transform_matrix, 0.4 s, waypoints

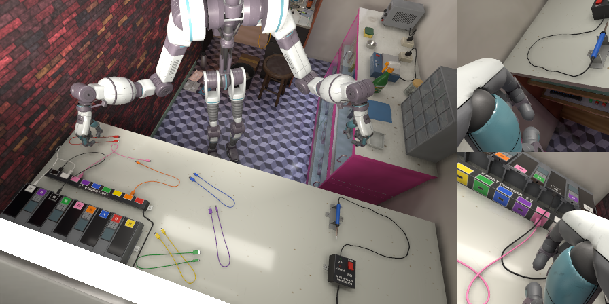R 291 -770 74, 5 6 -100, 84 -54 1, 9, tips 24 37 133, 26 79 135, 8 54 93. L 620 482 203, 0 1 -100, -94 -34 -1, 2, tips 24 -42 133, 27 -75 135, 9 -54 93. Base. Camera 1068 -282 1102, -48 15 -86, 22 97 5
right matrix: 0.540 0.840 0.045 0.291 0.838 -0.542 0.061 -0.770 0.076 0.005 -0.997 0.074; gripper: 0.009; thumb: 0.024 0.037 0.133; index: 0.026 0.079 0.135; middle: 0.008 0.054 0.093
left matrix: 0.345 -0.939 0.003 0.620 -0.939 -0.345 0.011 0.482 -0.009 -0.006 -1.000 0.203; gripper: 0.002; thumb: 0.024 -0.042 0.133; index: 0.027 -0.075 0.135; middle: 0.009 -0.054 0.093
base: 0.000 0.000 0.000

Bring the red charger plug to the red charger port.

right matrix: 0.262 0.965 0.019 0.232 0.960 -0.263 0.093 -0.731 0.094 -0.006 -0.996 0.037; index: 0.025 0.079 0.135
left matrix: 0.345 -0.939 0.002 0.621 -0.939 -0.345 0.013 0.482 -0.011 -0.006 -1.000 0.202; gripper: 0.003; index: 0.026 -0.075 0.135
